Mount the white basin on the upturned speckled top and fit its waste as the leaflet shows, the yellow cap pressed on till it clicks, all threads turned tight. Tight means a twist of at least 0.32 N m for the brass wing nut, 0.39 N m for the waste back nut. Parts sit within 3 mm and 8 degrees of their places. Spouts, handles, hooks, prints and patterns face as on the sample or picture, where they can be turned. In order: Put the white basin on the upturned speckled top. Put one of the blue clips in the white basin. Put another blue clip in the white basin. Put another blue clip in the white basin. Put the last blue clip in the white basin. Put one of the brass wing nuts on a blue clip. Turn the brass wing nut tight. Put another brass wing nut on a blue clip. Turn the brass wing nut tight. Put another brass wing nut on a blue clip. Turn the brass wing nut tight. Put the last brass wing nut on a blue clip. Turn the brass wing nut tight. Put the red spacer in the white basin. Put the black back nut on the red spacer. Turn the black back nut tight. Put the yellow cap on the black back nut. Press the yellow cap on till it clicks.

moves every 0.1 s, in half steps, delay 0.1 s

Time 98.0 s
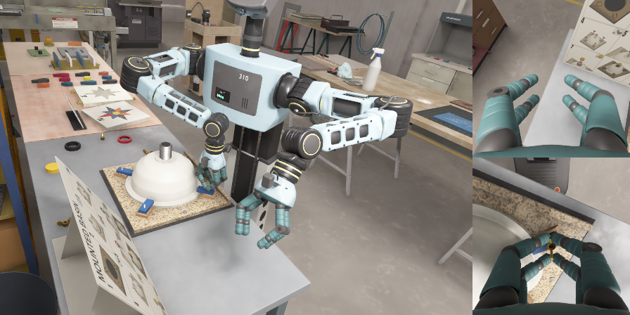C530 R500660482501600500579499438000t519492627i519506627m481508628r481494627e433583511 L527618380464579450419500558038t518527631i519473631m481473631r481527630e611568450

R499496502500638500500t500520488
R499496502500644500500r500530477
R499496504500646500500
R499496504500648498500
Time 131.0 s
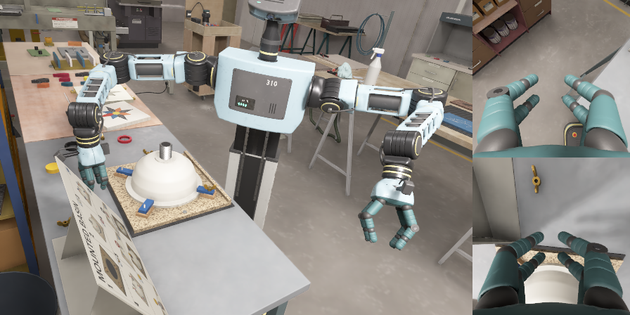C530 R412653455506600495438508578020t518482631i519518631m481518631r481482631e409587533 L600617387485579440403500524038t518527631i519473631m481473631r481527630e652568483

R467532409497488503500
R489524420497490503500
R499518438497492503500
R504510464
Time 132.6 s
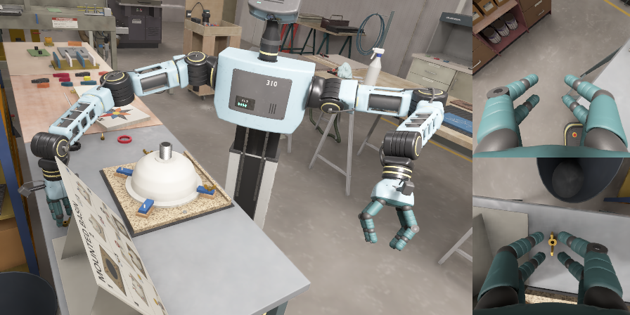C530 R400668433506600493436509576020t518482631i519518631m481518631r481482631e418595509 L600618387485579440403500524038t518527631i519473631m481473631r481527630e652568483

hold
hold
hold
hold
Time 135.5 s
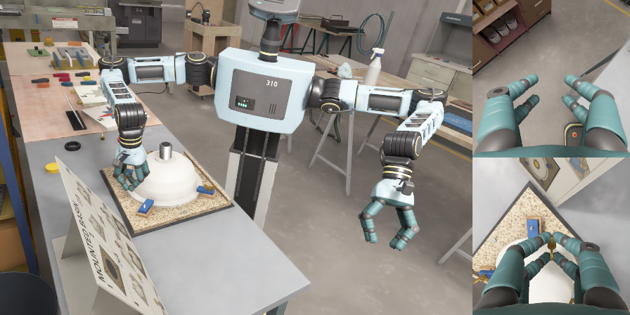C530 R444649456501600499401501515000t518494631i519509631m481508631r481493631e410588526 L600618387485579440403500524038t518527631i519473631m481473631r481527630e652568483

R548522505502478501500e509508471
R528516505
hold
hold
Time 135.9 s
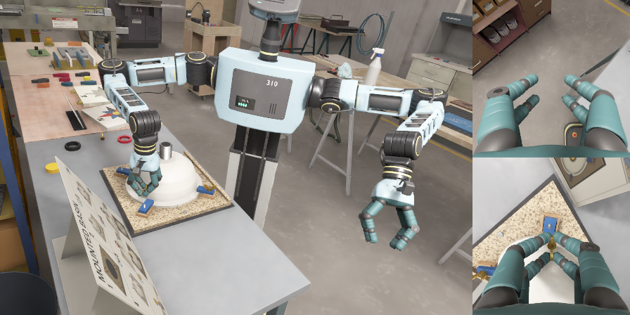C530 R452652456500600501400500503000t518494631i519509631m481508631r481493631e412589521 L600618387485579440403500524038t518527631i519473631m481473631r481527630e652568483

hold
hold
R500506492
R500512482498500500500
R500518475
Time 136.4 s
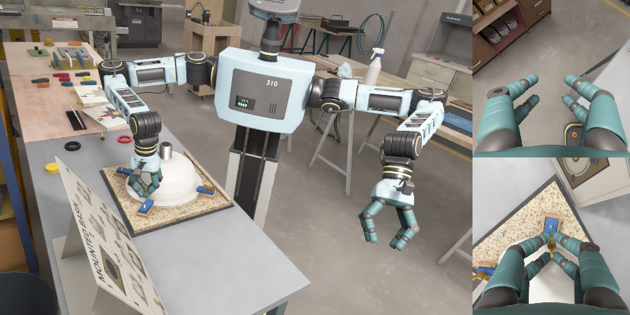C530 R453653455500600501400500503000t518494631i519509631m481508631r481493631e412589520 L600617387485579440403500524038t518527631i519473631m481473631r481527630e652568483

R502520473
R502520481
R502520491
R500518498
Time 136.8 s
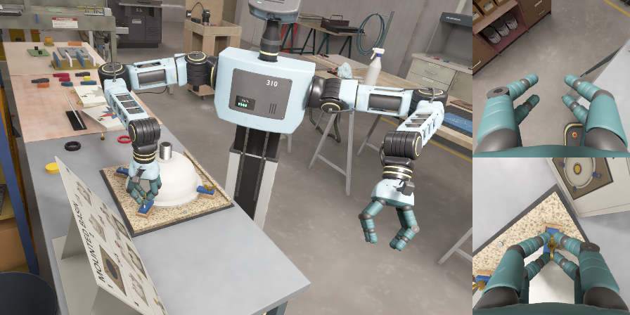C530 R453656451500600500400500503000t518494631i519509631m481508631r481493631e414591516 L600618387485579440403500524038t518527631i519473631m481473631r481527630e652568483

R499514502t500508497i500485493r500511495
R499512502
R500510502
R500512502
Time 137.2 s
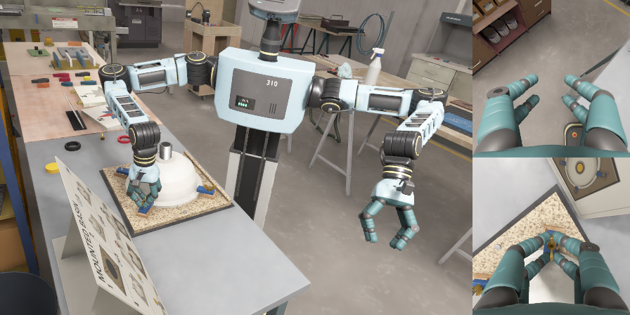C530 R453658451500600500400500503000t518494631i519509631m481508631r481493631e414592516 L600617387485579440403500524038t518527631i519473631m481473631r481527630e652568483

R500510500
hold
R500502500
hold
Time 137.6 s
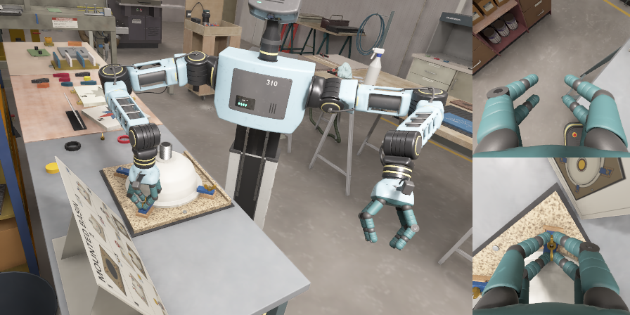C530 R453660451500600500400500503000t518494631i519509631m481508631r481493631e414592516 L600617388485579440403500524038t518527631i519473631m481473631r481527630e652568483

hold
R500502500500538500500
R500502500500576498500
R500502498498604499500
R498502499498616500500
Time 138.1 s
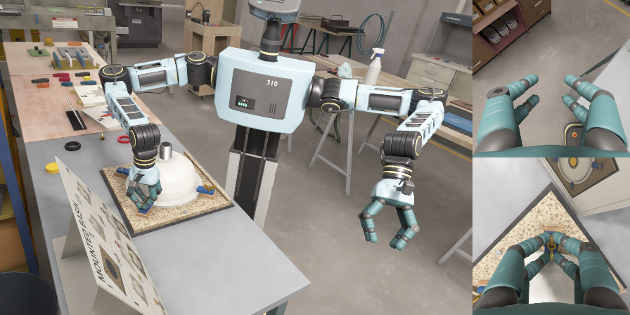C530 R453660451500600500402500519000t518494631i519509631m481508631r481493631e414593516 L600617387485579440403500524038t518527631i519473631m481473631r481527630e652568483

R498502500500620500500
R498502500500620500500e501502498
R498502500500620500500
R498502500500614500500
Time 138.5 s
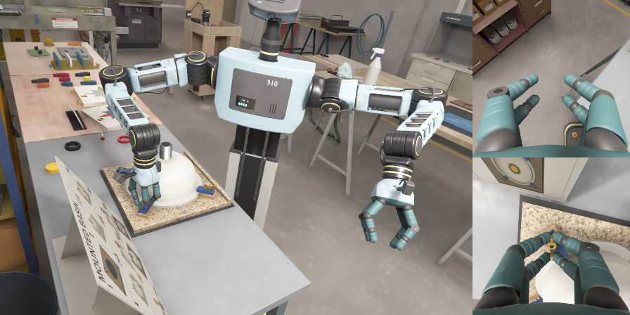C530 R453660451500600499434500575000t518494631i519509631m481508631r481493631e415594516 L600617387485579440403500524038t518527631i519473631m481473631r481527630e652568483

R498502500500584500500
hold
R498502500500520500500
hold
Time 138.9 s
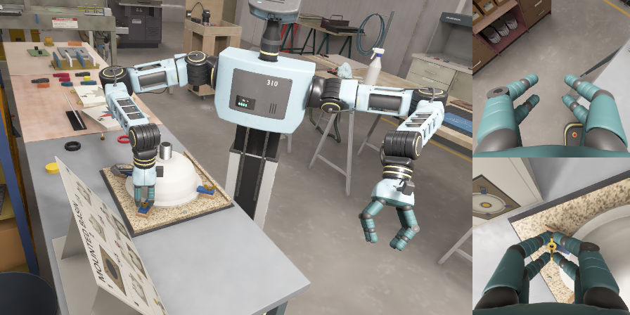C530 R453660451499600500479500598000t518494631i519509631m481508631r481493631e415594516 L600618387485579440403500524038t518527631i519473631m481473631r481527630e652568483

hold
hold
R498502500499500504500t500504499i500493497m500494498r500505498
R500500500497500511500t500501500i500501500m500501500r500501500
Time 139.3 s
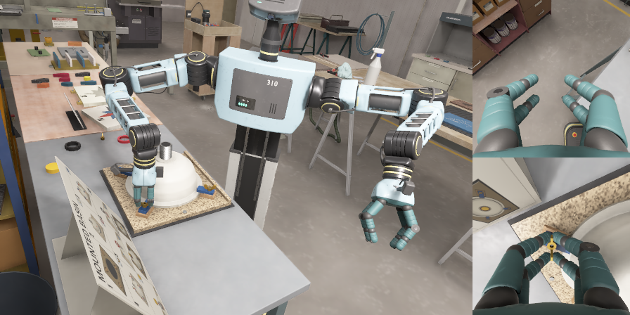C530 R453660451499600500482500598000t518494631i519509631m481508631r481493631e415594516 L600617387485579440403500524038t518527631i519473631m481473631r481527630e652568483

R502498500496500524500t500498500i500502500m500502500r500498500
R502496500494500534500t500496500i500504500m500504500r500496500
R501494496492500543500t500488500i500509500m500510500r500489500
R504490491489500548500t500478499i500523498m500524499r500478500
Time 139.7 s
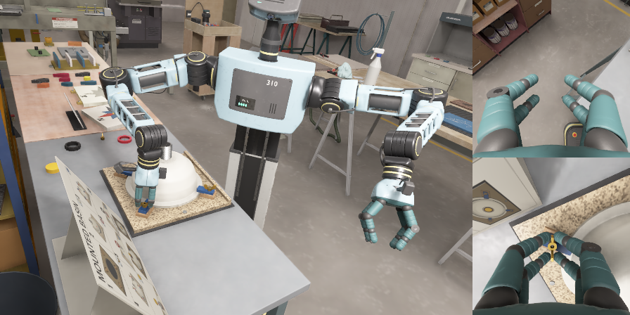C530 R453660450489599498482500598004t518492632i519512632m481511631r481491631e416594514 L600618387485579440403500524038t518527631i519473631m481473631r481527630e652568483

R503492487490500550500i500518499m500519499r500481500
R506492484490500550500i500511500m500511500r500487500
R521494478492500549500t500496500i500503500
R540496470491500546500
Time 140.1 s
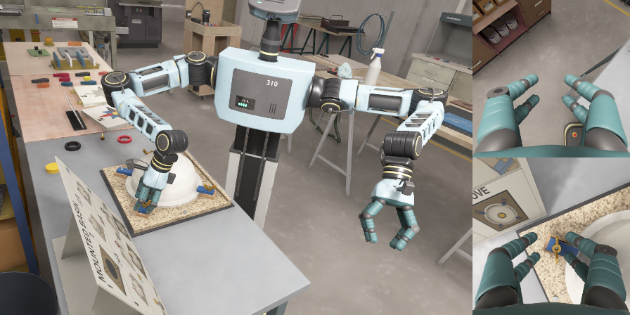C530 R452659448463592493481500598043t518471631i519530631m481530631r481472631e420595506 L600618387485579440403500524038t518527631i519473631m481473631r481527630e652568483

R537498458494500532500
R518500448
R487500448498500507500m500497500
R458500455
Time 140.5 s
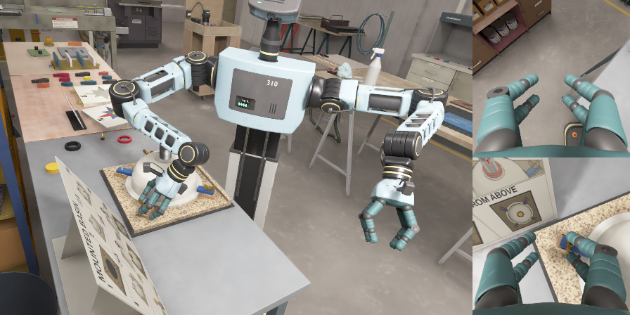C530 R457658442444583490482499598044t518470631i519530631m481532631r481471631e430598495 L600618387485579440403500524038t518527631i519473631m481473631r481527630e652568483

R439500476m500496499
R430500501m500497499
R439498529
R454498548
